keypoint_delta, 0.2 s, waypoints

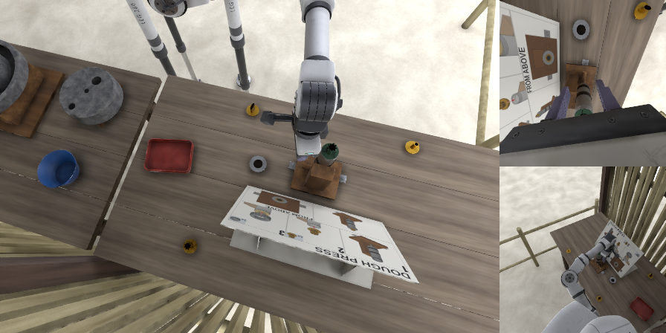R 87 684 253, -1 100 1, -5 -1 100, 50. Base. Camera 901, -6 96 28, 100 6 0

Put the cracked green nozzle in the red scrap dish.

R532466495509500501489500498 B500500500
